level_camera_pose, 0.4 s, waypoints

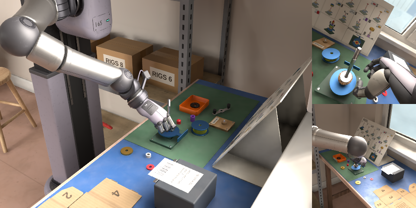R 20 591 859, 26 93 27, 72 0 -70, 16, tips 14 20 90, 14 59 91, 6 37 62, -8 34 55. Base. Camera 652, -1 51 86, 100 1 0
R505648465526593527572500430016t500500500i500500500m500500500r500500500 B500500500

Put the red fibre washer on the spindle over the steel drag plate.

R492656436526593526572500430016i500500501
